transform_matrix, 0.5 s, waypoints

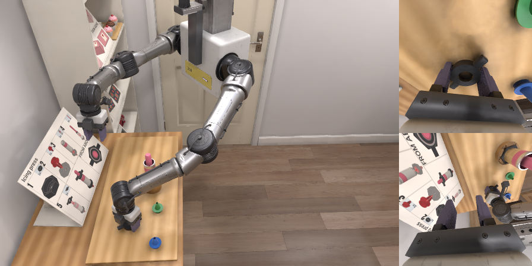R 647 111 296, 7 7 -99, -73 68 0, 42. L 669 339 25, 0 0 -100, -37 93 0, 53. Base. Camera 852 1001 1031, -47 -60 -65, -80 60 1
right matrix: -0.678 -0.732 0.070 0.647 -0.728 0.681 0.074 0.111 -0.102 0.000 -0.995 0.296; gripper: 0.042
left matrix: -0.928 -0.372 0.000 0.669 -0.372 0.928 -0.002 0.339 0.000 -0.002 -1.000 0.025; gripper: 0.053
base: 0.000 0.000 0.000

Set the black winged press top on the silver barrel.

left matrix: -0.760 -0.650 0.000 0.615 -0.650 0.760 -0.001 0.302 0.001 -0.001 -1.000 0.175; gripper: 0.048
